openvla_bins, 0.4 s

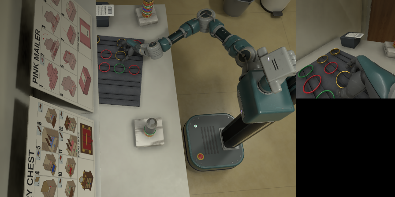R -147 -245 1677, -70 47 54, -35 -88 31, 46, tips 15 5 125, 15 87 126, 6 44 74, -10 40 66, -21 39 59. Base. Camera 1514, 8 -36 -93

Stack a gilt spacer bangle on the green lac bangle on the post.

128 131 135 128 128 128 94 128 129 128 128 126 128 128 128 129 128 128 128 128 128 129 128 128 128
